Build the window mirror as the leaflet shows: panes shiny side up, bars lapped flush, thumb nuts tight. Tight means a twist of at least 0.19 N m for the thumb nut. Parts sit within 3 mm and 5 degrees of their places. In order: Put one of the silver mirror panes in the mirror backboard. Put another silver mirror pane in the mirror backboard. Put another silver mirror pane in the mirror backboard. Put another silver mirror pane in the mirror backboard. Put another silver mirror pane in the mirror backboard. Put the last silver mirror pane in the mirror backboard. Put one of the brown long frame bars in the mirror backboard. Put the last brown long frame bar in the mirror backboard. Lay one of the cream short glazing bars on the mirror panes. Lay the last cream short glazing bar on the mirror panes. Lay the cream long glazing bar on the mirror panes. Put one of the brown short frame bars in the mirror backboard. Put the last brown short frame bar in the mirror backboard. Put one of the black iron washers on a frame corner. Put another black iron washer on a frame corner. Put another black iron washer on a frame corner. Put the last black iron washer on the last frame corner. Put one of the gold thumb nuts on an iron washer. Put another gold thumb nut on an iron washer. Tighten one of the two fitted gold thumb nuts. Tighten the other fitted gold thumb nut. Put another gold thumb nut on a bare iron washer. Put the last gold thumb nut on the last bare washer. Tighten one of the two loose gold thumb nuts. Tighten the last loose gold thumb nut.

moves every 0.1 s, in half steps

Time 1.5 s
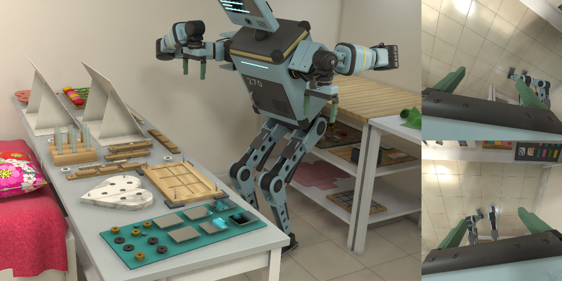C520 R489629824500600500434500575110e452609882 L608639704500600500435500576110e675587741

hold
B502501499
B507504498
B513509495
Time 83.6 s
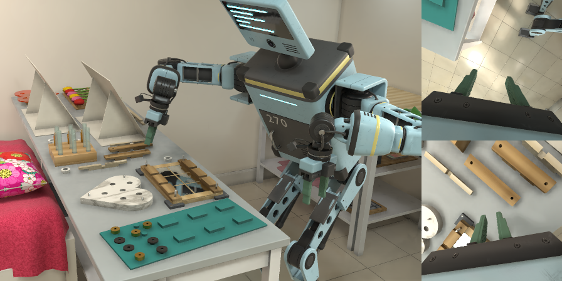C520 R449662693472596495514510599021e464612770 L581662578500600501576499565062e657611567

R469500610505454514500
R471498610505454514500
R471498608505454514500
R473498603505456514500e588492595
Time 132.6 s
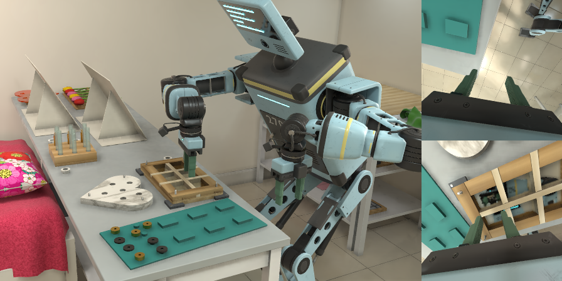C520 R490662623499600500469500595040e473615698 L562662575500600501585500553062e635612552

B517518431
B518517429
B517517431
B516516436
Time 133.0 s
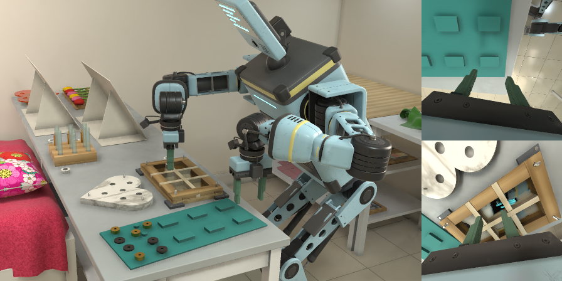C520 R472662639499600500493500600040e474615714 L530662575501600501595499531062e601612537

B514514444
B511511454
B508508467
B504505481
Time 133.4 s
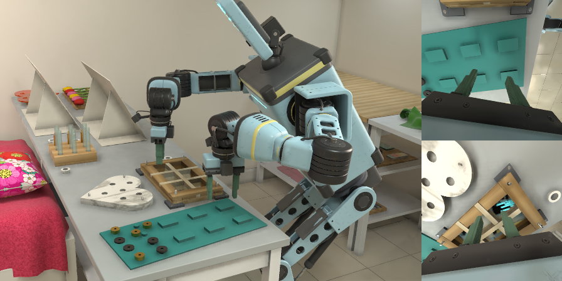C520 R464662649499600500505500600040e476615725 L514662578501600500598499519062e576612531

hold
hold
hold
hold
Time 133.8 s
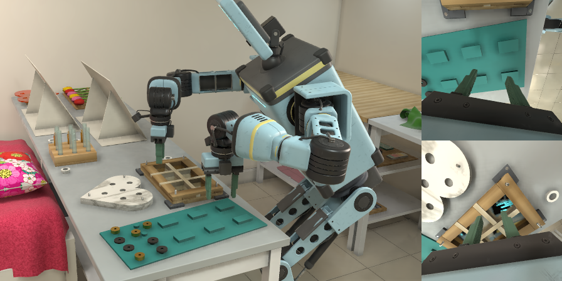C520 R464662649499600500506500600040e476615725 L514662578500600500598499519062e574612531

hold
hold
hold
L481500476500492500477
L461500450500484500500
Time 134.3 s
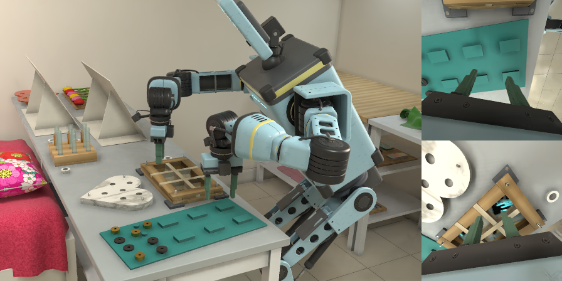C520 R464662649499600500506500600040e476615725 L512662576500600500598500521061e574612531

L442500430500478500500
L433500417500472500500
L428500411500470500500
L426500407498470500500
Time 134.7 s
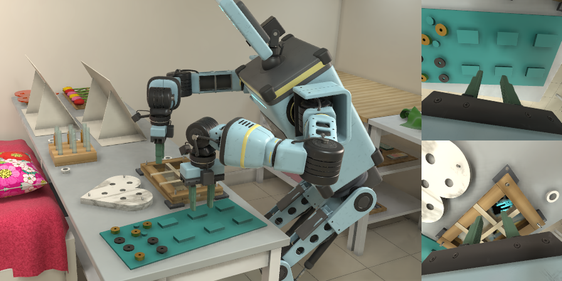C520 R464662649499600500506500600040e476615725 L500662562501600501593499537039e570612531

L424500407498470502500
L426500409498470502500e451494511
L435500418498474500500
L445498431498478500500
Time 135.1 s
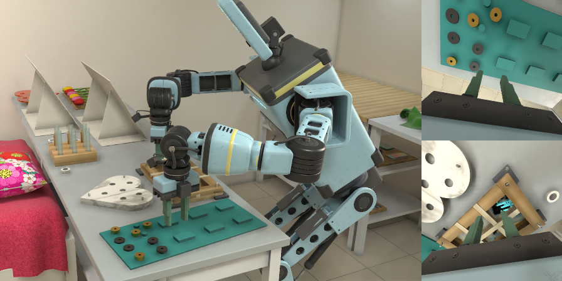C520 R464662649499600500506500600040e476615725 L484662542500600501582499557039e559612534

L459500450498482502500
L472500467498488502500
L486500483
L495500494
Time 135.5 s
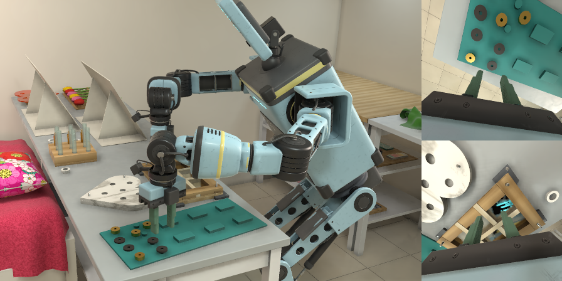C520 R464662649499600500506500600040e476615725 L476662532500600501575500566039e552612536

hold
hold
L498530504
L499558506
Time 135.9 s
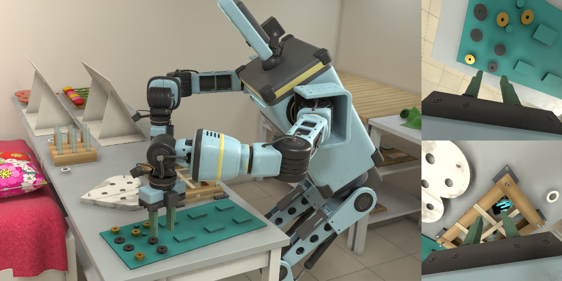C520 R464662649499600500506500600040e476615725 L475666532500600500575500566039e552613536

L498562504500502498500
L498550502
L498538502
L500524500
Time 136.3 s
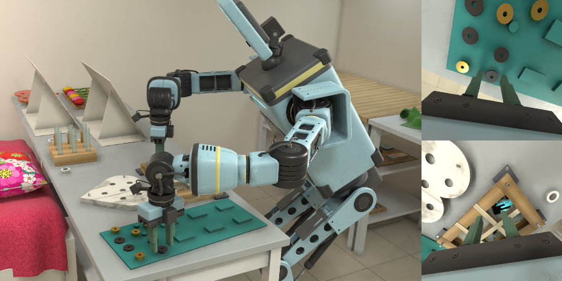C520 R464662649499600500506500600040e476615725 L475676533501600500576499565039e552618537

L500512500
hold
hold
L500498500500500500461
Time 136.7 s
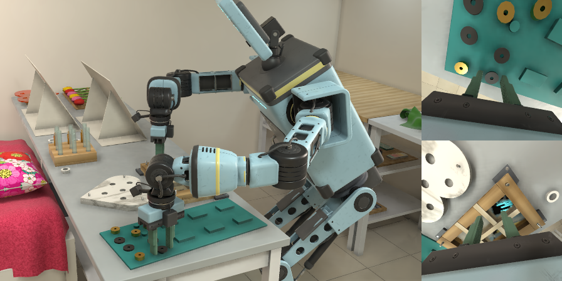C520 R464662649499600500506500600040e476615725 L475677533501600500576500565039e552618537

hold
hold
hold
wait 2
L500482500
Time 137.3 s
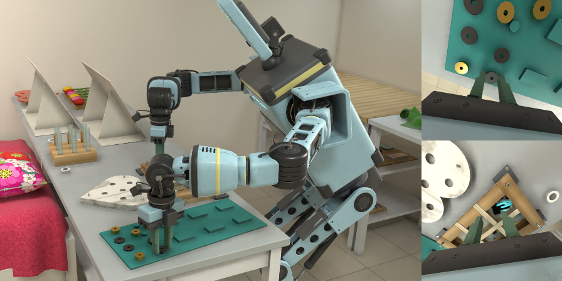C520 R464662649499600500506500600040e476615725 L475677533501600500576500565028e552618537

L500460500
L502436502
L505428512e506472497
L517446550e517474492
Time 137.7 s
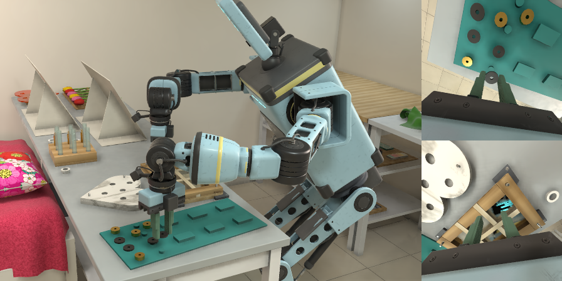C520 R464662649499600500506500600040e476615725 L476665534500600500576500565028e552614536

L532476593
L542494612
L542496616
L543500618
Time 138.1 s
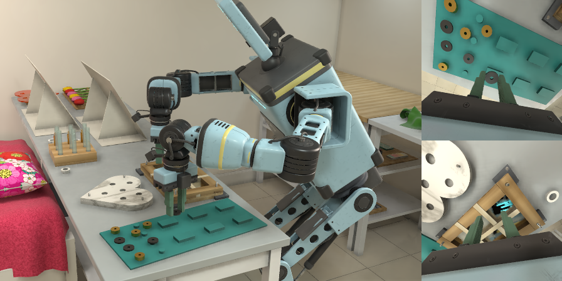C520 R464662649499600500506500600040e476615725 L484661556500600499576501565028e557613534

L543502618
L543502618e486502505
L541502618502502500500e473498511
L541502618e463500514
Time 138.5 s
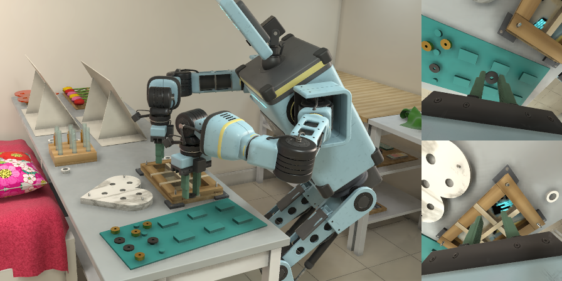C520 R464662649499600500506500600040e476614725 L492661579500600499576500565028e555613536

L543502618e454504519
L543500618e441504528
L541502618e430504538
L540502612
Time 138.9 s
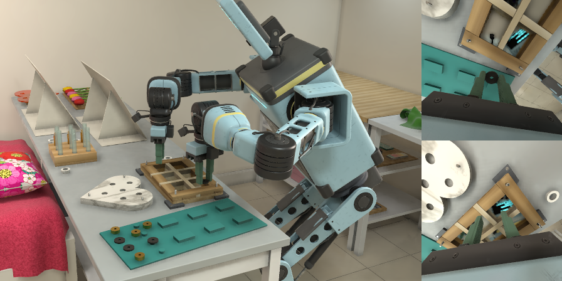C520 R464662649499600500506500600040e476615725 L503662607500600499576500565028e542614542

L537504601
L525520570
L512532539
L506524515
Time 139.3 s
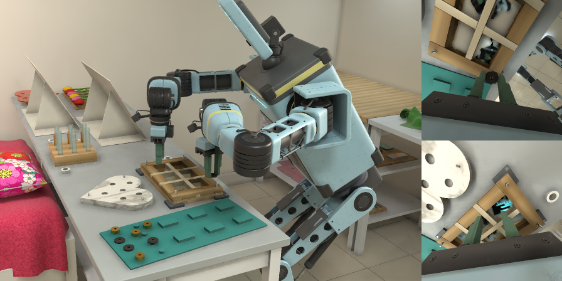C520 R464662649499600500506500600040e476615725 L509665623500600499576500565028e531617550

L502508504
hold
hold
L500500498
L503500494
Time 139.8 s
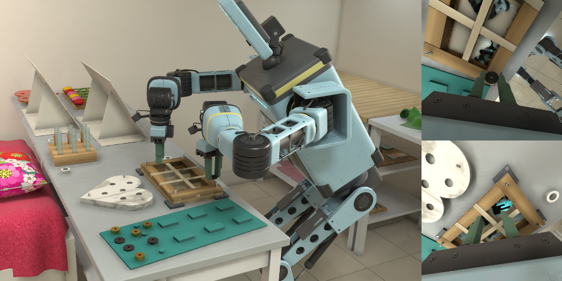C520 R464662649499600500506500600040e476615725 L509666624500600500576500565028e531618550

L507500491498500498500
L507502491
L507502491
L507502491
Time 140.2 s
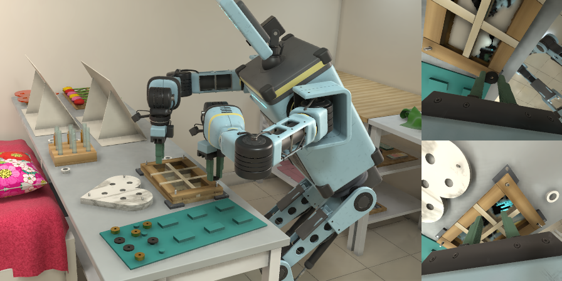C520 R464662649499600500506500600040e476615725 L511667622501600499576500565028e532618549

L507502493498502498500
L507504493
L504506496
L502510498
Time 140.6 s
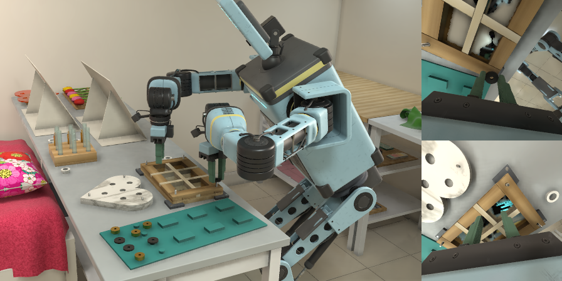C520 R464662649499600500506500600040e476615725 L512668620502600498577500564028e533618548

L500510500
L500510500
L500510500
L500512500
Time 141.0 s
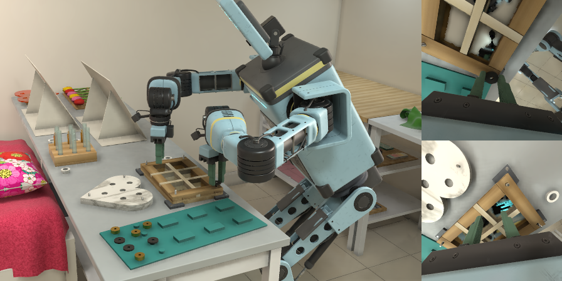C520 R464662649499600500506500600040e476615725 L512670620502600498577500564028e534619548

L500512500
L500512500
L500510500
hold
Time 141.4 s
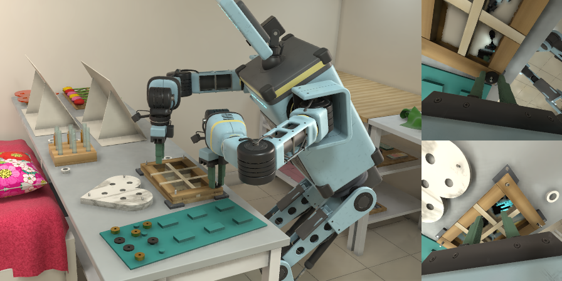C520 R464662649499600500506500600040e476615725 L512672620502600498577500564028e534621548

L500500500
hold
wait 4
L500500500500500500514
L500500500500500500508
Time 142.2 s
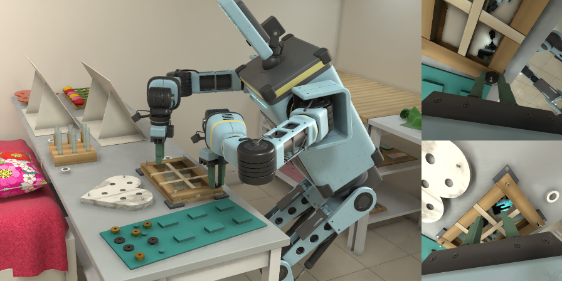C520 R464662649499600500506500600040e476615725 L512672620502600498577500564035e534621548

hold
hold
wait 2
R503498526500504500500 L500484500
R508496555500508500500 L500466498500498500504
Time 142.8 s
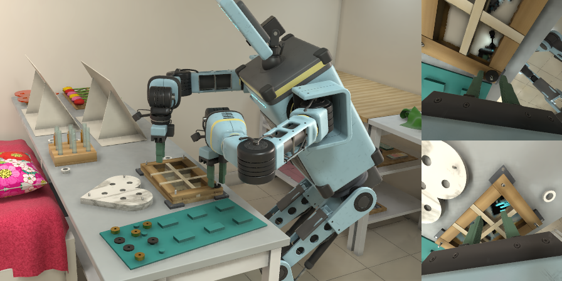C520 R464662653499600500508500600040e476615728 L512670620502600498577500564038e534620548

R511494581500512500500 L493454489500494500500
R512494595500514500500 L483452474500488500500
R513494605500516498500 L468470443500484500500
R516494611500516498500 L455490416500482500500
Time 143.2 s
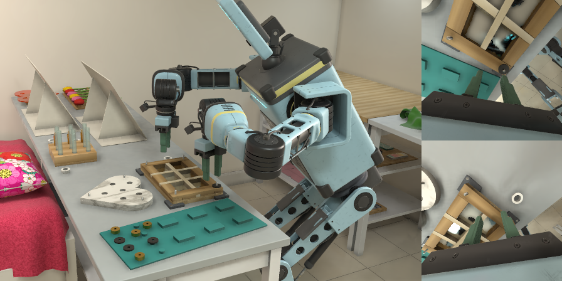C520 R467660675499600499519501598040e476615748 L507662611502600498570500572040e538615544

R516494613502516498500 L448498403500482502500
R516492613502518498500 L445500401500482502500
R514492613500518500500 L445500401500482500500e540492480
R514492613500516500500 L445500401500482502500e533490485
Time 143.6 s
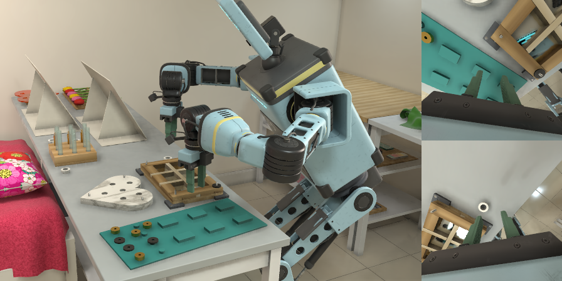C520 R471659700499600499531501595040e484615772 L494662589502600500559499581040e549614538

R514494613502516498500 L445500401500480502500
R514494613502516498500e567488600 L445500401498480502500
R516492613502516498500 L445500401498482502500
R516492613502518498500 L445500401500482500500
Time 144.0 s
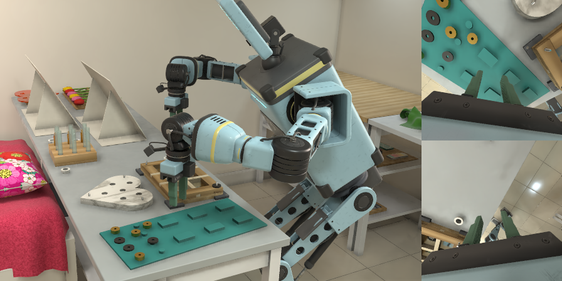C520 R474657722499600500541501591040e498613794 L484662570501600500548500588040e552614536

R513494609500518500500 L448502405500482500500
R513494603500514500500 L448502411498482502500
R511494587502512500500 L456500422498484502500
R509494569502510498500 L463500437498488502500
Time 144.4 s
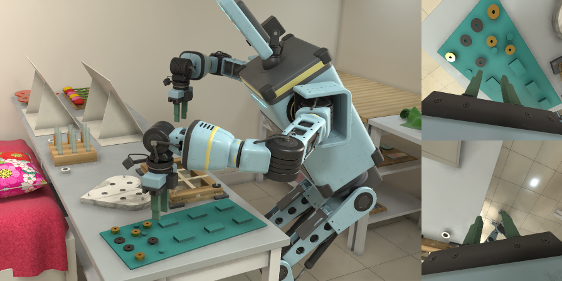C520 R477656746499600500553501585040e517611809 L472662548501600500535499594040e548614538

R505496548500508498500 L473500455498492502500
R503498532 L481500472500494500500
R502500516502502500500 L491500487
hold
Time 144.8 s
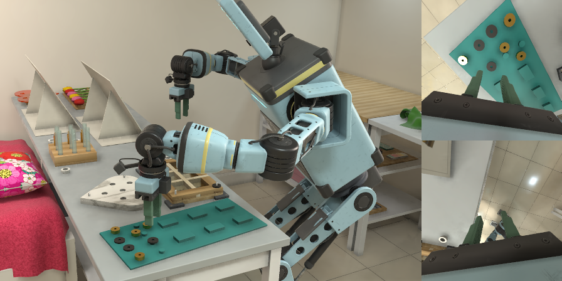C520 R478655752500600500555500583040e524611813 L469662543501600501532499595040e545614540

L498500500
hold
L500504500
L500530500e504506500
L500556500498502502500e504512498
